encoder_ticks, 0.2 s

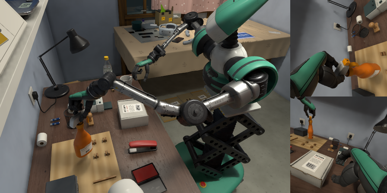R joints 34 103 -45 135 40 -13 77, 453 -235 185, 22 45 -86, 95 8 29, 40, tips 15 19 125, 24 74 125, 6 75 126, -10 40 66, -21 39 60. L joints 83 18 -44 56 44 -66 -33, 766 172 271, 38 33 -87, -68 73 -2, 9, tips 16 -30 124, 16 -63 126, 6 -45 63, -10 -42 56, -22 -42 51. Torso joints 211. Base. Camera 596 825 821, -13 -80 -58, -99 16 0
2429,3218,1539,3583,2503,1906,2930,40,15,19,125,24,74,125,6,75,126,-10,40,66,-21,39,60,2996,2257,1552,2685,2550,1301,1667,9,16,-30,124,16,-63,126,6,-45,63,-10,-42,56,-22,-42,51,211,0,0,2048

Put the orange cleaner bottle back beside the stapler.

2432,3218,1534,3584,2498,1906,2933,40,15,20,125,24,74,126,6,75,126,-10,40,66,-20,38,59,2952,2308,1539,2849,2540,1244,1752,0,18,-55,115,21,-37,115,6,-45,63,-10,-42,57,-22,-42,50,212,0,0,2048
